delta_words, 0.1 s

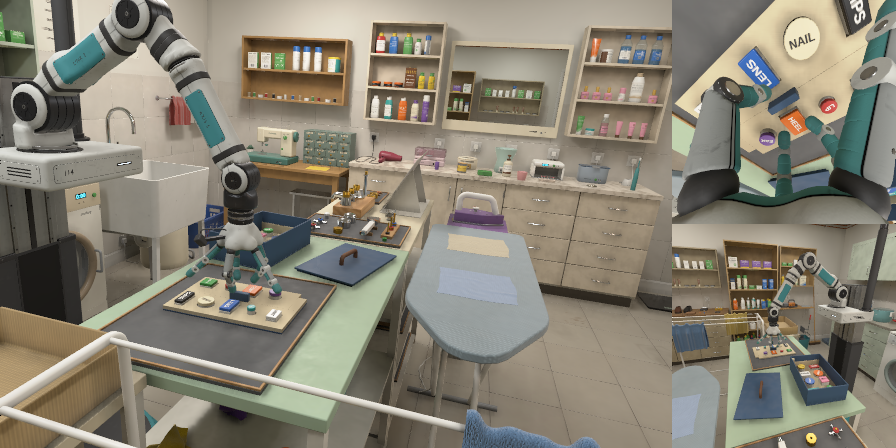R -202 448 1031, 0 100 1, 26 0 96, 58, tips 0 -37 147, 112 -37 130, 22 30 147, -21 30 146, -112 -36 130. Base. Camera 519, 2 27 96, 100 -7 0

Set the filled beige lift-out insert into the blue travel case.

R right 1 down 2 cw 1 close 7t500506500i501500500m497496500r502496500l499500500 B500500500
